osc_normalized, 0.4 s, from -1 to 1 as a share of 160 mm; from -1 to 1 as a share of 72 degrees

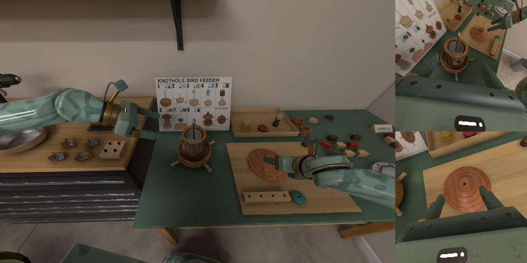R 496 -241 114, 66 11 -74, 16 -99 -1, 83. L 450 206 261, 43 -71 -56, -86 -51 -2, 100. Base. Camera 148 15 554, 71 13 -70, 18 -98 0

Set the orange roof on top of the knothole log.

[0.021, -0.022, -0.054, 0.000, -0.001, -0.031, -0.50, 0.000, 0.000, 0.000, 0.000, 0.000, 0.000, -0.81, 0.000, 0.000, 0.000]
